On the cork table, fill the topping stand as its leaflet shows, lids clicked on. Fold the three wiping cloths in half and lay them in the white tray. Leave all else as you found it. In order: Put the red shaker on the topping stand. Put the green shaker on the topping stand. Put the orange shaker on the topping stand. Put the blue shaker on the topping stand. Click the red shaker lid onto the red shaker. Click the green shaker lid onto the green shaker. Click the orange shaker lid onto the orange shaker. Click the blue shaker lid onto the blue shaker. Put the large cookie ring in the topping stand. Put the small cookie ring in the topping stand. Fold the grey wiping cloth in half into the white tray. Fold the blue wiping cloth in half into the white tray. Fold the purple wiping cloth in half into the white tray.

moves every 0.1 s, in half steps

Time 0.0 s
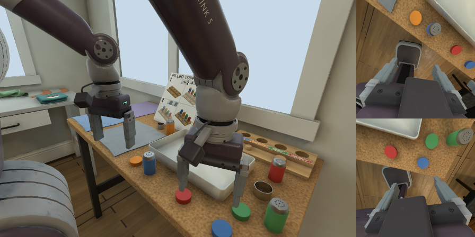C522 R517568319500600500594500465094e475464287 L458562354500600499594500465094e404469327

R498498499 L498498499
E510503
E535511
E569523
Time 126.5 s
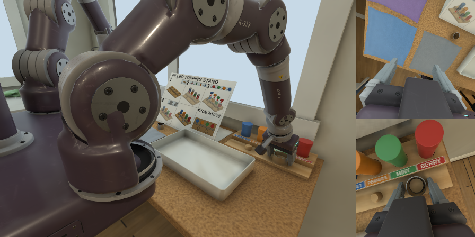C522 R597592388539586532562500422061e535491343 L421542468505600507583500444094e414443407

Re483520488 Le503500500
R499498499e480526486 Le503500500
Re478530485 Le503500500
R496490496e476520484 Le503500500
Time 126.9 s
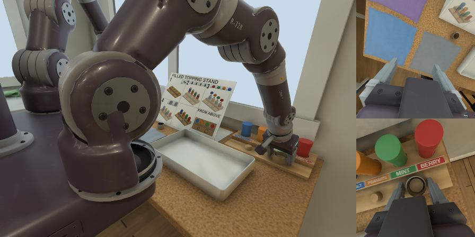C522 R597592388539586531562500422061e531496341 L421542468505600507583500444094e414443407

R487472490e476494481
R478450483e475460483 Le503500500
R464430477499498501500
R448428484499494501500
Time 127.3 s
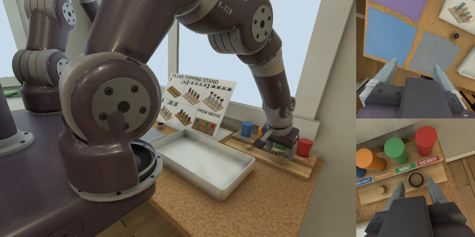C522 R592583385539586531562500422061e525489337 L421542468505600507583500444094e414444407

R426446504499488501500
R412468524499482501500
R405484534500478503500
R402492539500478503500
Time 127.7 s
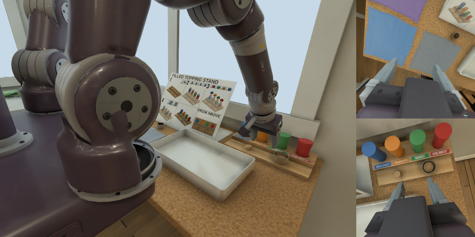C522 R576575389536587535571500429061e515480335 L421542468505600507583500444094e414444407

R402494539500478503500
R400494541500476500500
R400494541500476500500
R400494541501476501500
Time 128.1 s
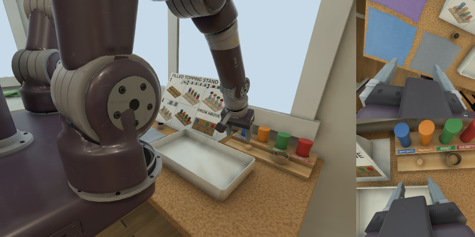C522 R556574397530587540581499441061e506476336 L421542468505600507583500444094e414444407

R400494541500478503500
R402496545500478503500
R406498549501478501500
R410500556501478501500e468506525
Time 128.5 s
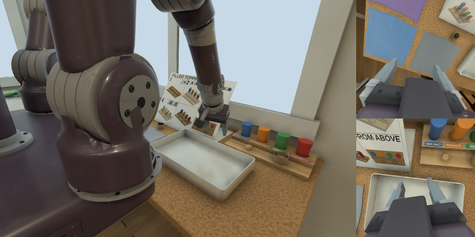C522 R536574407523587544589500454061e499474340 L421542468505600507583500444094e414444407

R413504562499480501500e471510533
R415506568500482500500
R417506569501482501500
R414508569501482501500
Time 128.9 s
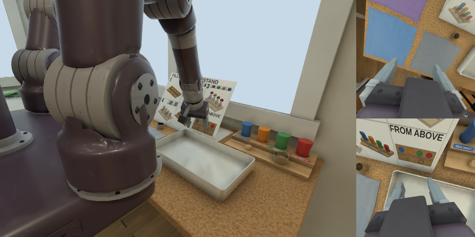C522 R520576420517587546594499466061e493477347 L421542468505600507583500444094e414443407

R414508569501482501500
R415508568501482501500
R418508568501484501500
R418508568501484501500
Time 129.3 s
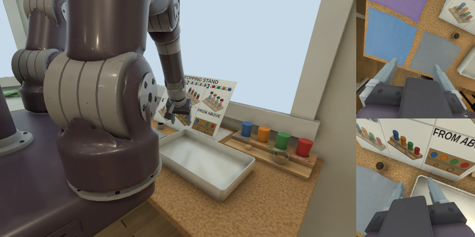C522 R503578435512587548597500477061e487482356 L421542468505600507583500444094e414443407

R417508566501482501500
R417506566501482501500
R420506566503482500500
R425508561503484500500
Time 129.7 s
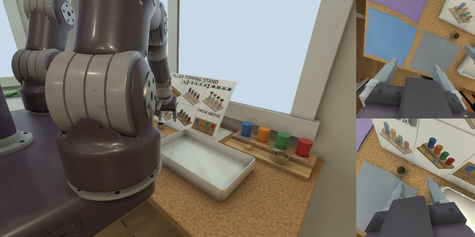C522 R487580449506587549599499489061e481489365 L421542468505600507583500444094e414443407

R441506546501486501500
R460502530
R480498514
R493498501501498501500
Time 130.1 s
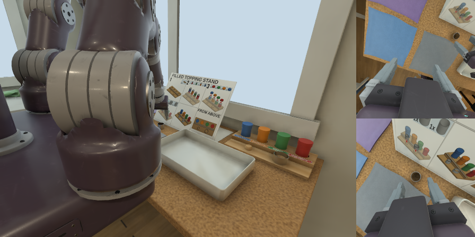C522 R478581457503587549600500495061e477493370 L421542468505600507583500444094e414443407

hold
hold
hold
R500506503501500499495
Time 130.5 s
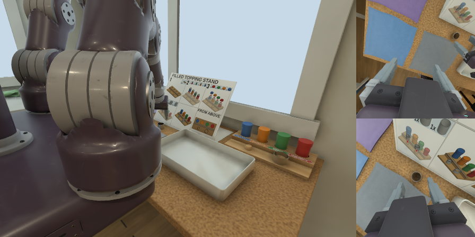C522 R478581457502587549600500496061e478493370 L421542468505600507583500444094e414443407

R501516507
R501526513
R501532516501500501495
R501532518
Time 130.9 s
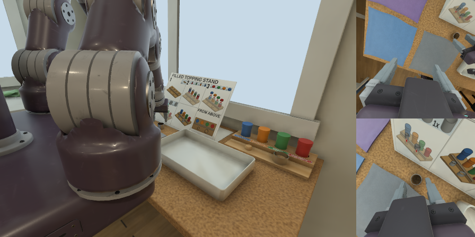C522 R478586460502587550600500495051e478499372 L421542468505600507583500444094e414443407

R503532517503500500494
R503532517
R503532517
R501526513
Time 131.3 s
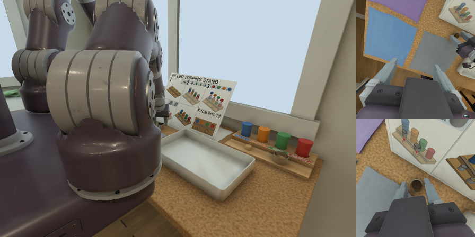C522 R479593464502586550600500495045e478507376 L421542468505600507583500444094e414443407

R501518507
R500508503
hold
hold
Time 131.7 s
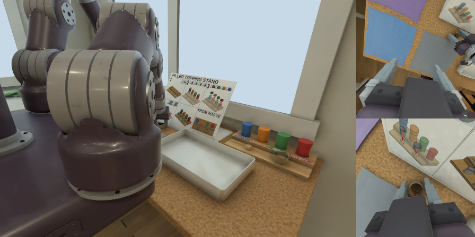C522 R479596465502586550600500495045e478510377 L421542468505600507583500444094e414443407

hold
hold
R500496497500500500495
hold
hold
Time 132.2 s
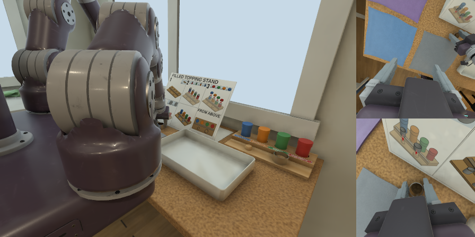C522 R479596465502586550600500495040e478510376 L421542468505600507583500444094e414443407

R500498497500500500495
hold
R500498497500500500495
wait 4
R502478493
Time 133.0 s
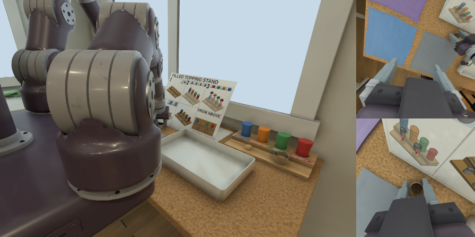C522 R479596465502586550600500495037e478510377 L421542468505600507583500444094e414443407

R500454489
R500428483
R505416476
R523424461499502499500
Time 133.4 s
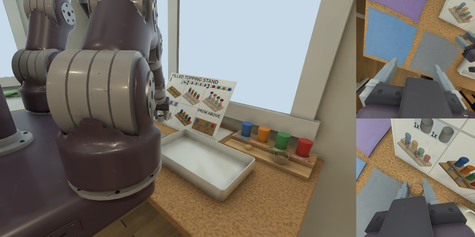C522 R480581462502586551600500495037e478498373 L421542468505600507583500444094e414443407

R543446447497506500500
R561472439499510501500
R570488435499512501500
R573496432499512499500
